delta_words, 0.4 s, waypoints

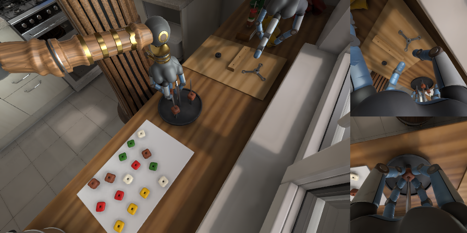R -87 562 471, 0 100 0, 100 0 -3, 31, tips 0 -26 178, 25 0 178, 0 25 178, -26 0 178. L 344 439 610, 0 100 0, 80 0 -60, 36, tips 0 28 179, 146 0 157, 0 -28 179, -146 0 157. Camera 637, -10 86 51, 99 11 0

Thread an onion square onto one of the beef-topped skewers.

R left 3 up 114 near 5 ccw 1 open 9t500496500i505500500m500504500r496500500 L close 1t500500500i500500500m500500500r500500500
